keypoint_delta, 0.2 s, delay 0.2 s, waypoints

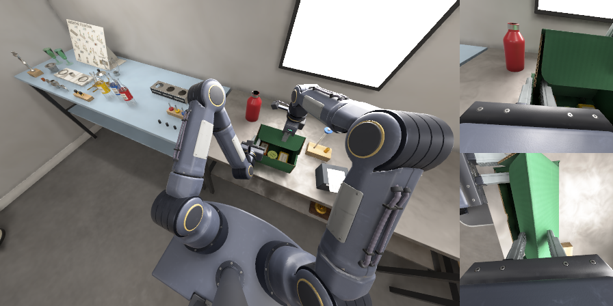R 256 546 446, 3 100 7, 42 -7 91, 39. L 136 611 476, 38 20 90, 92 -1 -39, 14. Base. Head 25 57. Camera 734, 0 84 54, 100 0 0

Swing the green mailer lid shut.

R500503500502499502498500494 L489495475501502499501502499 B500500500
